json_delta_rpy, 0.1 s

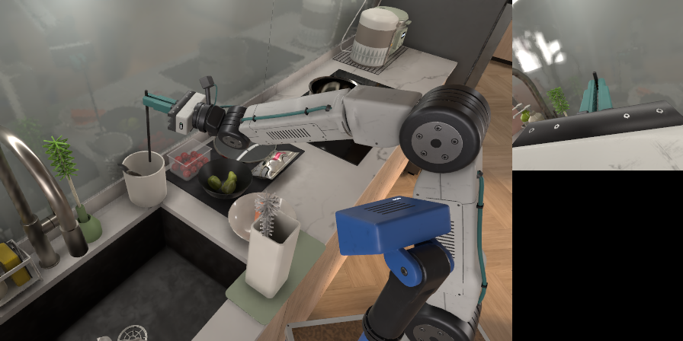R 720 565 360, 43 90 9, 90 -43 2, 5. Camera -54 471 808, 74 -17 -65, -16 -98 8

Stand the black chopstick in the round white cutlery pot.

{"arm": {"position": {"x": -0.1, "y": 0.1, "z": -2.5}, "grip": 0.00}}
